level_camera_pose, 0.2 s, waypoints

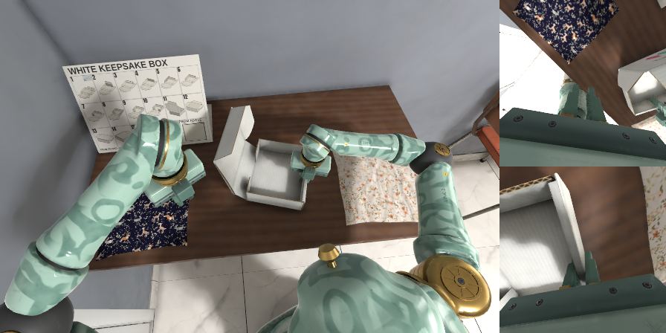R 164 736 376, 0 100 0, 98 0 -21, 9. L -158 511 217, -5 100 0, 77 4 64, 15. Base. Camera 764, -2 87 50, 100 2 0
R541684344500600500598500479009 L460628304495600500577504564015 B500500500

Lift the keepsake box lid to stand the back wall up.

R541684343500600500595500469006 L458629305492600499572506569017
